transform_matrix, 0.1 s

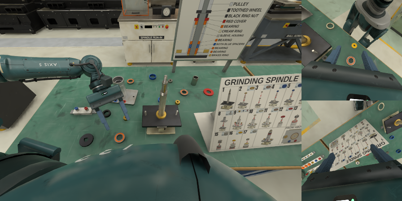R 386 -306 391, 0 0 -100, 0 100 0, 110. L 275 190 134, -51 -54 -66, -73 68 0, 65. Base. Head 15 50. Camera 104 20 502, 62 17 -77, 26 -97 0
right matrix: -1.000 0.000 0.000 0.386 0.000 1.000 0.000 -0.306 0.000 0.000 -1.000 0.391; gripper: 0.110
left matrix: -0.453 -0.730 -0.513 0.275 -0.487 0.684 -0.543 0.190 0.747 0.004 -0.665 0.134; gripper: 0.065
base: 0.000 0.000 0.000
head: 0.263 0.873

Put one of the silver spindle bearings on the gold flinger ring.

left matrix: -0.456 -0.728 -0.512 0.269 -0.485 0.686 -0.543 0.198 0.746 0.000 -0.666 0.087
